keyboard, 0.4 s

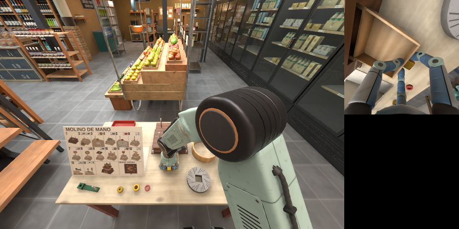R -17 669 310, 0 100 6, 2 6 -100, 23, tips 0 -2 144, 25 14 146, -25 13 147. Base. Head 0 41. Camera 717, 0 66 75, 100 0 0

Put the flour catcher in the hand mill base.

> f6 w4 i2 x2
